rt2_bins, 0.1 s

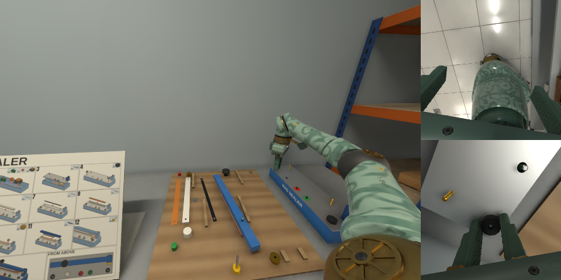R 401 -712 74, 1 0 -100, -7 100 0, 23. L 330 350 63, -7 -1 -100, 49 -87 -3, 110. Base. Head -46 20. Camera 221 -67 424, 65 -67 -35, -72 -70 0

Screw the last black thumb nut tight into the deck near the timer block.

0 128 128 128 129 129 86 255 128 128 128 128 128 128 0 128 128 128 128 128
